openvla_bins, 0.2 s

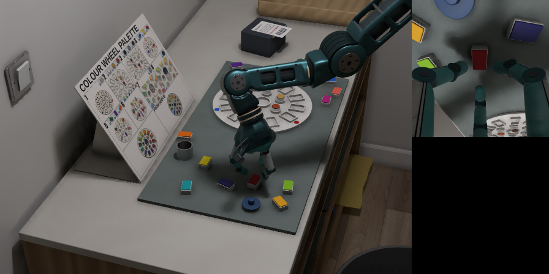R 128 80 1721, 9 73 68, -54 -54 65, 42, tips 0 -30 152, 25 15 152, -25 15 153. Base. Camera 1121, -3 -81 -58

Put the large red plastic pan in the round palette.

129 134 132 127 128 129 73 128 128 128 128 128 128 128 128 128 128 128 128
